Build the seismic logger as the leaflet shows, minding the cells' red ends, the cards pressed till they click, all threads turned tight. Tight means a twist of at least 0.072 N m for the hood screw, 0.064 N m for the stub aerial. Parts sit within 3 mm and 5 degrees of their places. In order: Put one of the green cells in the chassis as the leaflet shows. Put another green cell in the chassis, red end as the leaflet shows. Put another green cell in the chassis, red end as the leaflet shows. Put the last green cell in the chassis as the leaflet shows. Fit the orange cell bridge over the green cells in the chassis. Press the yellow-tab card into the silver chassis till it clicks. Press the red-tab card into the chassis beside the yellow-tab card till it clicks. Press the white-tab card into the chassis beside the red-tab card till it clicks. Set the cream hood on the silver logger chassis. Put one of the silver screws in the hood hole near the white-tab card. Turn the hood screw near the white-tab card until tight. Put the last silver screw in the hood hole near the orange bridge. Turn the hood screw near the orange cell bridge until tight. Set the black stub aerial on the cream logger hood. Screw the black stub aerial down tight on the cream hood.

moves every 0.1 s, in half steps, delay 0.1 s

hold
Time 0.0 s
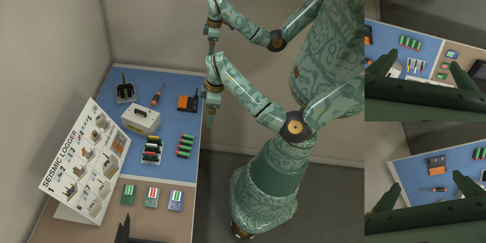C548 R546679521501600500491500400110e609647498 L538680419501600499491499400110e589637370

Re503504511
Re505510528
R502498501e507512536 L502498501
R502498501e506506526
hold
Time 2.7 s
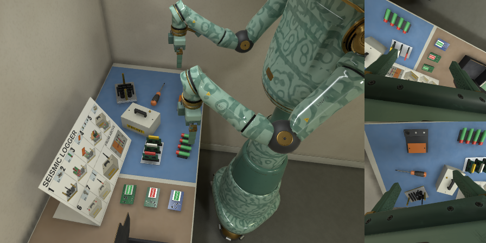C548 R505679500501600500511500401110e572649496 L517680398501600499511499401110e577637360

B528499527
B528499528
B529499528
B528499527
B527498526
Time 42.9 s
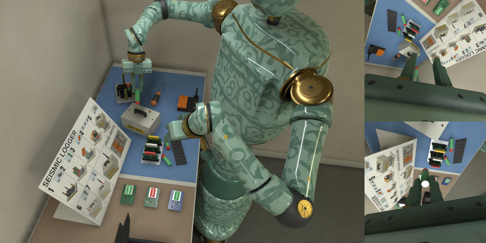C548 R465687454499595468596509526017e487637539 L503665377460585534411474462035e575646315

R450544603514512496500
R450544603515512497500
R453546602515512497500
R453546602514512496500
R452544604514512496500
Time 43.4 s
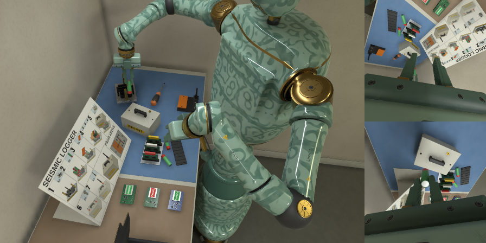C548 R451700482500598480599503515017e495636549 L503665377460585534411474462035e575646315

R452544604514514499500
R451544601514514499500
R451544601514512499500
R451546601514512499500
R459550587513510501500
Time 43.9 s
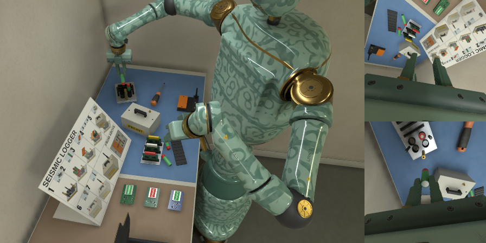C548 R438712510501600493600499504017e497638550 L503665377460585534411474462035e575646315

R470558561511508501500
R483548534
R494522510502502501500
R498502499
hold
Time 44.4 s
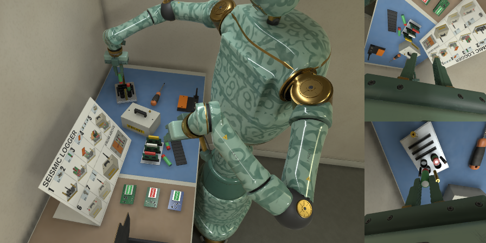C548 R432723522501600499600499498017e495643547 L503665377460585534411474462035e575646315

hold
hold
hold
R498500499 L499498502
hold
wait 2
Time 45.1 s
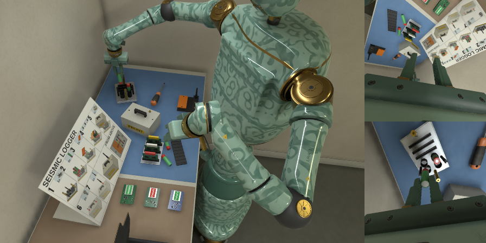C548 R432723522501600499600499498017e495643546 L503665377460585534411474462035e575646315

hold
R501522503
R501546507
R502556505
R499554502
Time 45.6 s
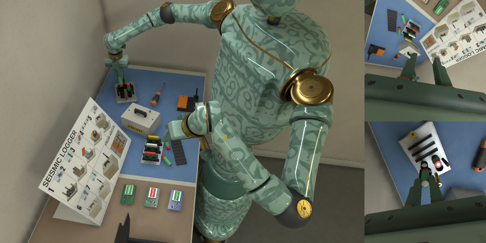C548 R432730523501600499600499498017e494646544 L503665377460585534411474462035e575646315

R500532500501502503500 L502500501
R502510501
hold
hold
hold
hold
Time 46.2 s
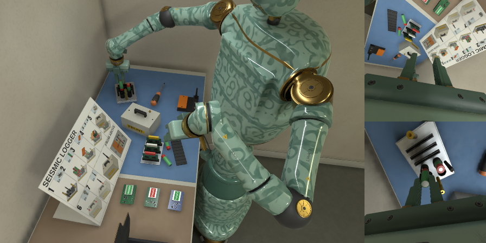C548 R432736523500600499600500498017e494649542 L503665378460585534411474462035e575646315

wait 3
R500500500
R500504500
R501508498500498500500
R499510497
R499508497
